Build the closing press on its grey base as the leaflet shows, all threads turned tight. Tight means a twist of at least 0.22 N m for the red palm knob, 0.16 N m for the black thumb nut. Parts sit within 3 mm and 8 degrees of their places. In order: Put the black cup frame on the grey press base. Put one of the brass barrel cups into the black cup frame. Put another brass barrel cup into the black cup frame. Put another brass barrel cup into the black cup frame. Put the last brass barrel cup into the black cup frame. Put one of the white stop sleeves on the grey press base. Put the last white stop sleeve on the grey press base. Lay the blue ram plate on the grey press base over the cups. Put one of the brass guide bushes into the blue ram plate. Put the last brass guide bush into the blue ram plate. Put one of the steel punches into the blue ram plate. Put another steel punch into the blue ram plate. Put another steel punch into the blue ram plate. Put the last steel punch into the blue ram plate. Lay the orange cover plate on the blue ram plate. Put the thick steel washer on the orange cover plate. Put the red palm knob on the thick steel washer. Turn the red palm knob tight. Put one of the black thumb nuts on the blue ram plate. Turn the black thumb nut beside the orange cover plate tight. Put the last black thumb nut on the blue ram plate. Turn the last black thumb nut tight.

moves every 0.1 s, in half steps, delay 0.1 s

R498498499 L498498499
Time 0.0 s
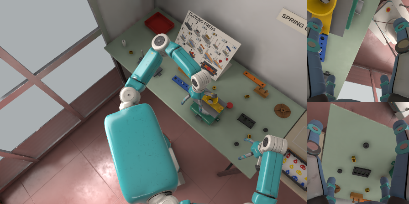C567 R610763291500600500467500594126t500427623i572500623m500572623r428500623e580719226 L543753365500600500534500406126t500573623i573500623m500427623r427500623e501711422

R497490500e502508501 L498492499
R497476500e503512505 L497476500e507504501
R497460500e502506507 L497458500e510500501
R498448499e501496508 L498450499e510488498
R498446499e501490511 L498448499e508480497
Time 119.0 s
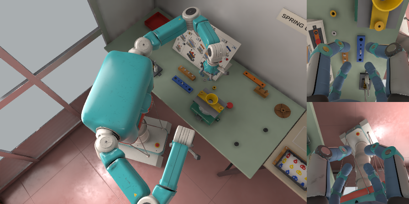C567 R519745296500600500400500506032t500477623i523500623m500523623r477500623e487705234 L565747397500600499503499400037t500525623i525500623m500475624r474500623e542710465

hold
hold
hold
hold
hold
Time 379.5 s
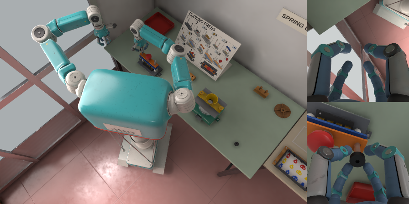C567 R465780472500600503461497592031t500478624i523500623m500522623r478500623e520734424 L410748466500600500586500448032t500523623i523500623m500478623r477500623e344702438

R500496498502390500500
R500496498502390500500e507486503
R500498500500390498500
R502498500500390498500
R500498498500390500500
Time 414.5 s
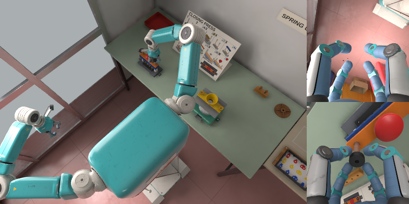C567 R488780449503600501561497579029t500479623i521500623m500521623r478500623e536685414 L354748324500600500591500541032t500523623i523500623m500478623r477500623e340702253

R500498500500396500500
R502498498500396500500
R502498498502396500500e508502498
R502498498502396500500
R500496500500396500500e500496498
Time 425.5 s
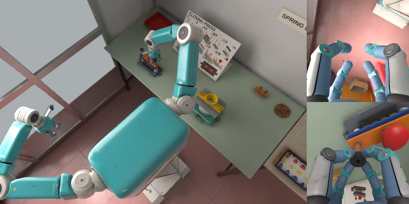C567 R488780449503600501552498586019t500484622i517500623m500517623r484500623e532682413 L354747323500600500591500541032t500523623i523500623m500478623r477500623e340702253

R500496502500610502500
R500496502500610502500e492496500
R500496500500612500500
R500496500500604500500e494498500
R502496500500566500500
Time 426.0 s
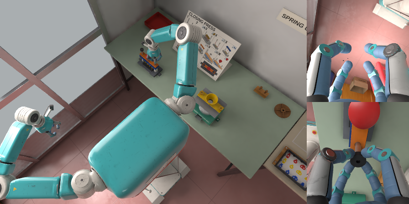C567 R488780449502600498600498500020t500484622i517500623m500517623r484500623e530682413 L354748324500600500591500541032t500523623i523500623m500478623r477500623e340702253

hold
hold
hold
Rt500504498i493500497m500494497r507500497
Rt500501500i499500500m500499500r501500500
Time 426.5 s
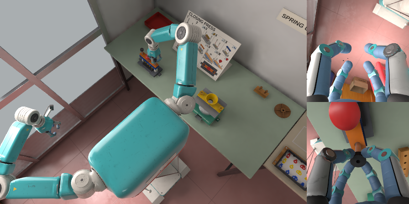C567 R488780449502600498596497472020t500484622i517500623m500517623r484500623e531682413 L354748324500600500591500541032t500523623i523500623m500478623r477500623e340702253

Rt500499500i502500500m500501500r499500500
R500496500500492500500t500497500i503500500m500503500r497500500
R500498500500454500500t500497499i503500499m500503499r497500499
R500498498500414500500m500503500
R502498498500396500500t500499500i502500500m500502500
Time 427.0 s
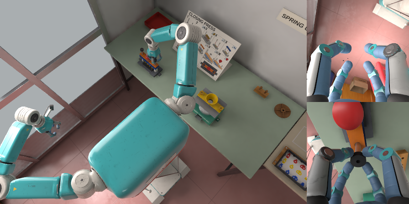C567 R488780449502600498599497486026t500481622i519500623m500520623r481500623e531682413 L354748324500600500591500541032t500523623i523500623m500478623r477500623e340702253

R504498498500390500500m500501500r498500500
R502498500502390500500t500499500i502500500
R502498498502390500500t500498500i501500500
R500496498500390500500t500498501
R502498498500390500500
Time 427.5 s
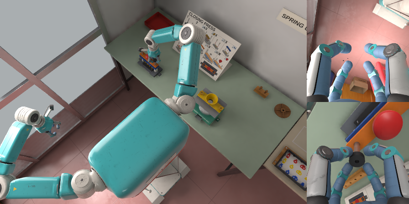C567 R488780449503600501566497575029t500479622i522500623m500522623r478500623e536685414 L354748324500600500591500541032t500523623i523500623m500478623r477500623e340702253

R502498500500390500500
R500498498500390500500e510502499
R500498498500390500500
R500496498502388500500e502496498
R502498500502390500500
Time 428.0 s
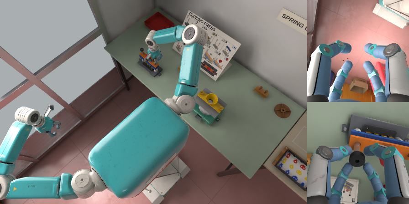C567 R488780449501600503470498595030t500478623i522500623m500522623r478500623e539687414 L354748324500600500591500541032t500523623i523500623m500478623r477500623e340702253

R500496500500388500500e502498498
R502498498500390498500
R502496498502390500500e500496498
R502498498500390500500
R500496500500388500500e500504502
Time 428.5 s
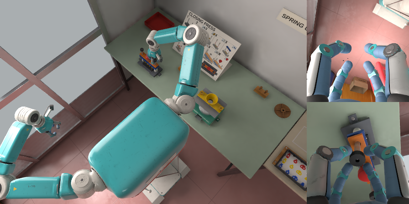C567 R488780449498600502401497514030t500478623i522500623m500522623r478500623e540687414 L354748324500600500591500541032t500523623i523500623m500478623r477500623e340702253

R502498500500388500500e500504502
R500498500502390500500e496498500
R502498498502390500500
R500496498502388500500e498502502
R502498500500388500500e492498502
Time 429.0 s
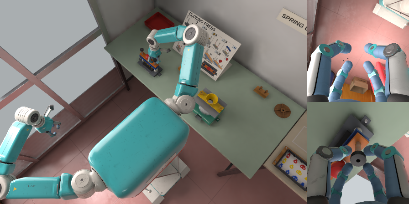C567 R488780449497600499429497430030t500478623i522500623m500522623r478500623e540688414 L354748323500600500591500541032t500523623i523500623m500478623r477500623e340702253

R500498500500390500500t500504500i497500500m500497500r504500500
R500498500502390500500t500505500i496500500m500496500e492500502
R502496500502390500500t500505500r505500500
R500496498502388500500t500505500i496500500m500496500r505500500
R500498498500404500500t500504500i496500500m500495500r505500500
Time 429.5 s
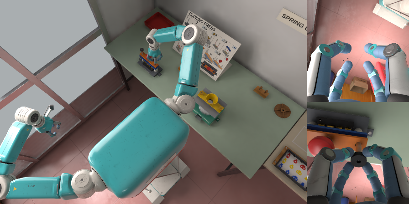C567 R488780449499600497523498403024t500482623i519500623m500519623r482500623e539688414 L354748324500600500591500541032t500523623i523500623m500478623r477500623e340702253

R502498500500480500500t500502499i498500499m500498499r502500499
R502498498500562500500t500505497i493500496m500492496r507500496
R502498498500602500500t500508495i488500494m500487493r512500493
R500498500500610500500t500507497i492500496m500491496r509500496
R500496498500610500500t500506497
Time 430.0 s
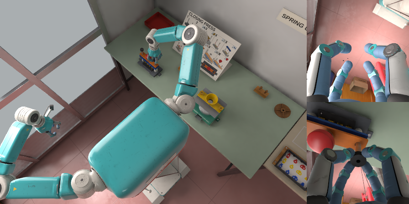C567 R488780449499600497520498402020t500484623i517500622m500517623r484500623e539688414 L354748324500600500591500541032t500523623i523500623m500478623r477500623e340702253

R500496498500610500500
R500496498500610502500
R500496498500610502500
R500498498498610500500
R500498498498610500500
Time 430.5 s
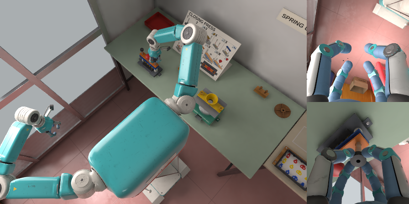C567 R488780449497600500427498431020t500484623i517500622m500517623r484500623e537684413 L354748324500600500591500541032t500523623i523500623m500478623r477500623e340702253

R498496498500612500500t500507496i491500496m500491496r509500495e492492498
R498496498500612500500t500508496i490500495m500490495r510500495e500500500
R498498500500610502500t500509496i488500495m500489495r512500494e498500500
R498496500500610502500e496500500
R498496500500610500500e496500500
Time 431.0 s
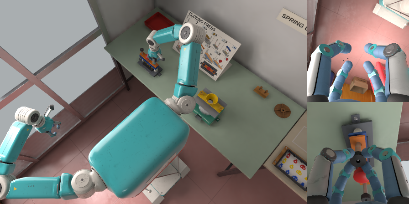C567 R488780449498600502404498526020t500484623i517500622m500517622r484500622e535682412 L354748324500600500591500541032t500523623i523500623m500478623r477500623e340702253

R498496500500610500500e496502502
R498496500500610502500e496502502
R498496500500610502500e496502502
R498496502500610500500e492500502
R498496502500612500500e494502504
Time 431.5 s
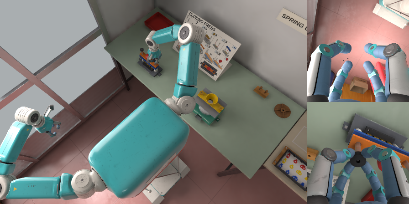C567 R488780449501600503472498596020t500484623i517500622m500517622r484500622e534682412 L354748323500600500591500541032t500523623i523500623m500478623r477500623e340702253

R498496502500612502500e496502502
R500496502500610502500e498504502
R500496502500610500500e498504502
R500496502500610500500e496502502
R500496502500610500500e498502502
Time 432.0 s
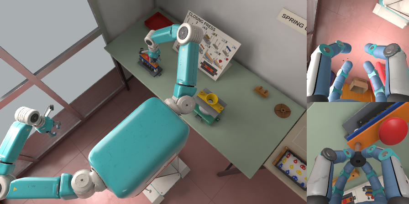C567 R488780449503600500567498574020t500484623i517500622m500517622r484500623e532683413 L354748323500600500591500541032t500523623i523500623m500478623r477500623e340702253

R500496502500610500500e498502502
R500498500500610500500
R500498500500604500500
R500496500500566500500t500507496i491499496m500490495r510499495
R502496500500524500500i491499496r510499496
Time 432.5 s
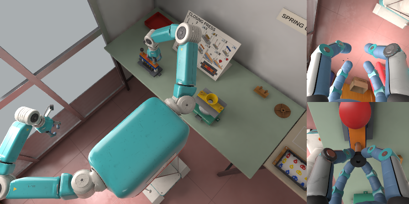C567 R488780449502600498599497483020t500484623i517500622m500517623r484500622e530682413 L354748324500600500591500541032t500523623i523500623m500478623r477500623e340702253

Rt500508496i490499495r511499495
Ri490499495m500489495r512499494
Rt500506498i492499497m500492497r509499496
Rt500502499i497500499m500497499r503500499
Rt500499500i501500500m500501500r499500500
Rt500498500i502500500m500502500r498500500
R500498500500494500500t500497500i503500500m500503500r497500500
R500498500500458500500i503500500
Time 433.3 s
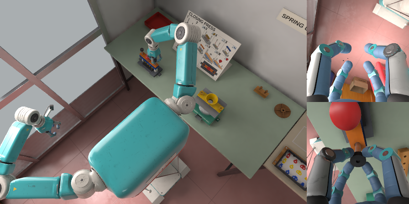C567 R488780449502600498596497474024t500482623i518500623m500519623r481500623e530681412 L354748324500600500591500541032t500523623i523500623m500478623r477500623e340702253

R502498498500418500500i502500500r498500500
R502498498502398500500t500499500r498500500
R500498498502394500500t500499500
R500496498500394500500t500498500i501500500
R502496498500394500500m500501500r499500500
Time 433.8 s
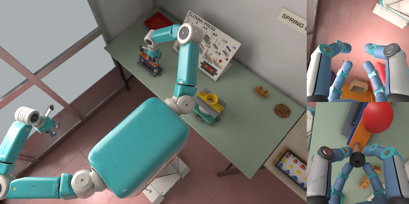C567 R488780449503600500581497558028t500479623i521500623m500521623r479500623e534684414 L354748324500600500591500541032t500523623i523500623m500478623r477500623e340702253

R502498498500396500500
R500498498500396500500i501500500
R500498498500394500500
R502498500502394500500
R502498500502394500500e508502498
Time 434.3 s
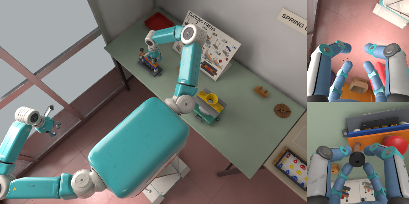C567 R488780449502600502507498600030t500478623i522500623m500522623r478500623e538687414 L354748324500600500591500541032t500523623i523500623m500478623r477500623e340702253

R502496498500394500500
R500496498500394500500e502498498
R502498498500394500500
R500498498500394500500e502500500
R500498500502394500500
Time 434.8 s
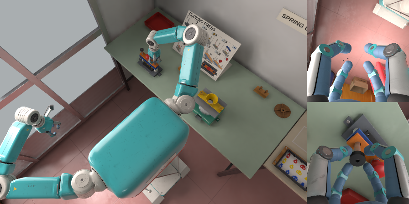C567 R488780449499600503421498561030t500478623i522500623m500522623r478500623e540687414 L354748324500600500591500541032t500523623i523500623m500478623r477500623e340702253

R500496500502394500500e502500500
R502498498500394498500e496498500
R502498500500394498500
R502498500500394500500e498498500
R502496500500396500500
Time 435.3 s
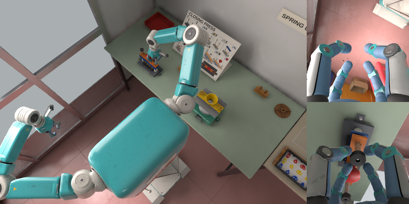C567 R488780449498600500405498468030t500478623i522500623m500522623r478500623e540688414 L354748323500600500591500541032t500523623i523500623m500478623r477500623e340702253

R500496500502394500500e494496500
R502498498502394500500
R500496498500394500500t500504500i497500500m500496500r504500500e498504502
R502498498500394500500t500505500i496500500m500495500r505500500e496502502
R500498500500394500500t500505500i496500500r505500500e490496499
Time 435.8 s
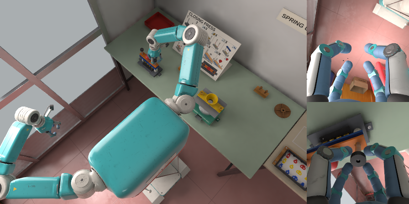C567 R488780449498600498483497402025t500481623i520500623m500520623r480500623e539688414 L354748324500600500591500541032t500523623i523500623m500478623r477500623e340702253

R500496500502394500500t500505500i496500500m500495500r505500500
R500496500502408500500t500499500i496500500m500499500r505500500
R502498498500480500500t500503499i495500498m500494498r505500498
R502498498500558500500t500511494i485500492m500483491r515500491
R500498500500594500500t500515492i480500488m500478487r521500487
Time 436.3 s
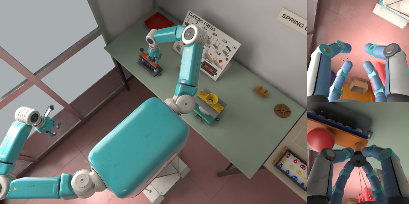C567 R488780449499600497528498404021t500483623i518500623m500518624r483500624e539688415 L354748324500600500591500541032t500523623i523500623m500478623r477500623e340702253

R500498500500602502500i481500489m500480488
R500496498500604502500m500480489r519500489
R500496498500604500500
R500496498498604500500
R500496498498602500500
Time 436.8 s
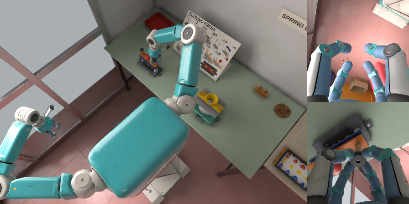C567 R488780449498600499438498421019t500484622i517500622m500516623r485500622e537685413 L354748324500600500591500541032t500523623i523500623m500478623r477500623e340702253

R500496498500602500500
R500496498500604500500t500515492i479500488m500478487r521500487e488488495
R498496498500604502500t500513493i482500490m500481489r519500489e496494498
R498496500500604502500t500515491i479500488m500478487r521500487e504504502
R498496500500604500500t500517490i477500486m500476485r524500485
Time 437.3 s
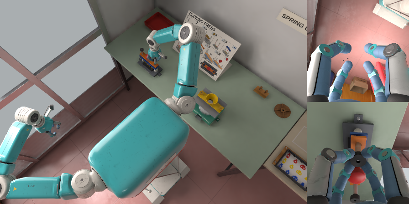C567 R488780449498600502400498505019t500484623i517500622m500516623r485500622e534682412 L354747324500600500591500541032t500523623i523500623m500478623r477500623e340702253

R498496500500604500500t500519489i474500484m500474483r526500483e496500500
R498496500500602500500e500502502
R498496500500602502500e498502502
R498496500500604502500e496502502
R498496500500604500500e494500500
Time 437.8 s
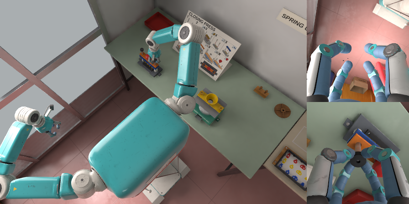C567 R488781449500600503446498584018t500485622i516500622m500516622r485500622e534682413 L354748324500600500591500541032t500523623i523500623m500478623r477500623e340702253

R498496502500604500500e494502502
R498496502500604500500e498504502
R498496502500604500500
R500496502502596500500e494498500
R500496502502562500500
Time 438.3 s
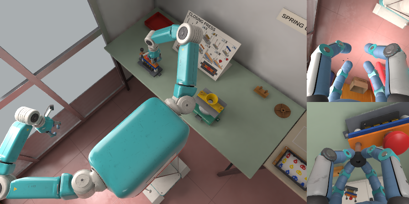C567 R488781449503600501537498593018t500485622i516500622m500516622r484500622e532682413 L354748323500600500591500541032t500523623i523500623m500478623r477500623e340702253

hold
hold
hold
R500496502500530502500
R500496502500558502500e504504502
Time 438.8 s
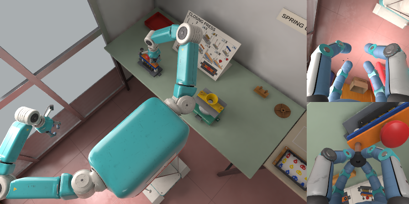C567 R488781449503600501554498584018t500485622i516500622m500516622r484500622e532682413 L354748323500600500591500541032t500523623i523500623m500478623r477500623e340702253

R500496502500570500500
R502496504500566500500m500471482e500502502
R502496502500542500500
hold
hold
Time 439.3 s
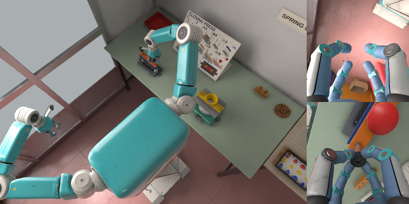C567 R488780449503600499587498550018t500485622i516500622m500517622r484500622e532683413 L354748323500600500591500541032t500523623i523500623m500478623r477500623e340702253

Rm500473483r526500484
Rt500514492i480500489m500479488r520500489
Rt500505498i493500497m500492497r507500497
Rt500499500i501500500m500501500r499500500
Rt500498500i502500500m500502500r499500500
Rt500497500i503500500m500503500r498500500
Rt500497500i504500500m500504500r497500500
Rt500495500i505500500m500504500r495500499
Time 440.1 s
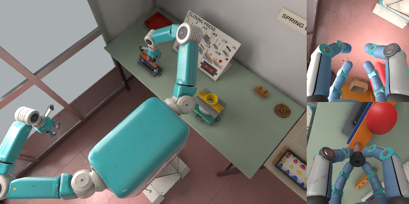C567 R488780449503600499587498549025t500481623i519500623m500519623r481500623e532683413 L354748324500600500591500541032t500523623i523500623m500478623r477500623e340702253

hold
Rm500502500r497500500
hold
R500492498m500501500
R500468498
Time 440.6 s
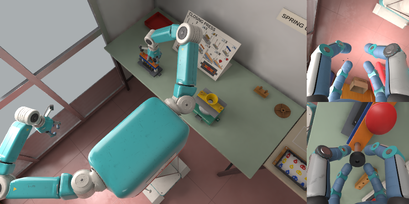C567 R488780449503600499587498549033t500477623i523500623m500523623r477500623e532683413 L354748324500600500591500541032t500523623i523500623m500478623r477500623e340702253

R502446498
R502458498
hold
hold
hold
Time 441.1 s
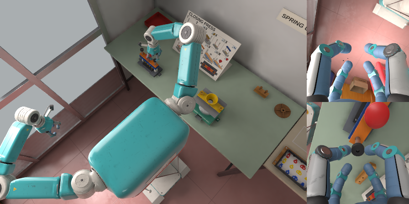C567 R488773449503600499587498549033t500477623i523500623m500523623r476500623e535680411 L354748324500600500591500541032t500523623i523500623m500478623r477500623e340702253

R505462476
R513428451502500502500
R518416433e582486467
R520420425500500502500
R520424425500500502500
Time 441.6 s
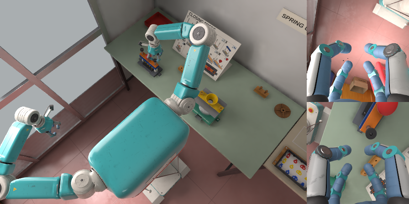C567 R490759438501600500587499549033t500477623i523500623m500523623r476500623e546677406 L354748323500600500591500541032t500523623i523500623m500478623r477500623e340702253

R518430431500500502500
R513454455
hold
hold
hold
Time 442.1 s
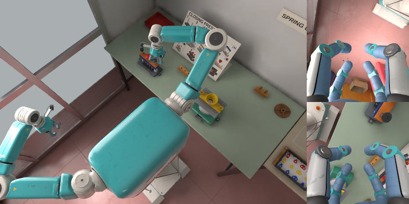C567 R493748427500600500587500548033t500477623i523500623m500523623r476500623e561682402 L354748324500600500591500541032t500523623i523500623m500478623r477500623e340702253

hold
hold
hold
hold
hold
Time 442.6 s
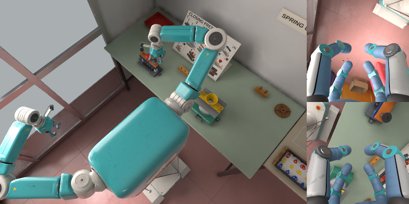C567 R493748427500600500587500549033t500477623i523500623m500523623r476500623e560682402 L354748324500600500591500541032t500523623i523500623m500478623r477500623e340702253

hold
hold
hold
hold
hold
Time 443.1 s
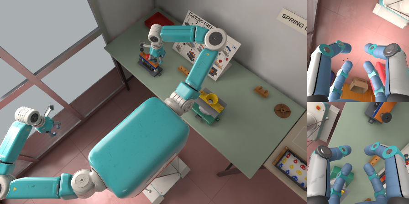C567 R493748427500600500587500549033t500477623i523500623m500523623r476500623e560682402 L354748324500600500591500541032t500523623i523500623m500478623r477500623e340702253

done
